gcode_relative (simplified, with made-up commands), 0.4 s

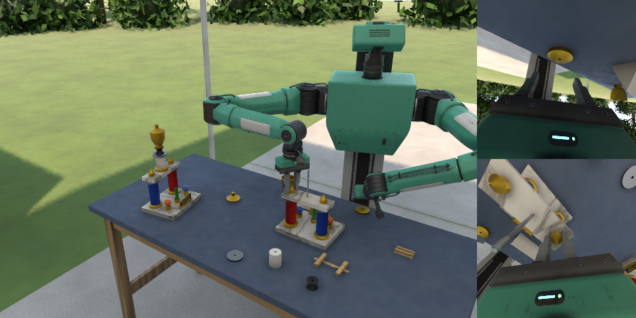R 484 -227 174, 0 0 -100, 62 -78 0, 24. L 288 20 62, -72 -19 -67, 25 -97 0, 72. Base. Camera 1739 17 869, -86 -30 -42, -32 95 -3

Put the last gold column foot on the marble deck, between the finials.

T1 G91 G1 X0.0 Y0.0 Z0.0 A0.0 B0.1 C-4.1 S17.7
